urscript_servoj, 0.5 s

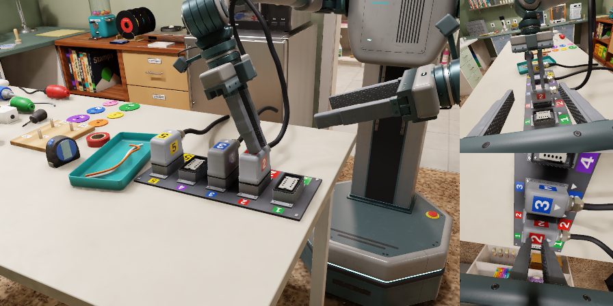R joints 101 17 -115 48 -46 73 107, 793 -111 109, -2 38 -92, -100 -8 -1, 19. L joints 70 24 -50 62 -62 68 -62, 782 27 195, 8 -94 -34, -100 -8 -1, 90. Torso joints 566. Camera 1422 220 436, -76 -48 -44, -51 86 -4
servoj([1.7607, 0.2950, -2.0030, 0.8356, -0.8080, 1.2748, 1.8743]) # right
rq_move(217) # right
servoj([1.2226, 0.4215, -0.8798, 1.0894, -1.0864, 1.1831, -1.0767]) # left
rq_move(75) # left
set_torso([0.566])

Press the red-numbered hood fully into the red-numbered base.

servoj([1.7210, 0.2846, -2.0083, 0.8057, -0.8148, 1.2686, 1.8545]) # right
rq_move(216) # right
servoj([1.2276, 0.4097, -0.8807, 1.0614, -1.0846, 1.1919, -1.0877]) # left
set_torso([0.564])
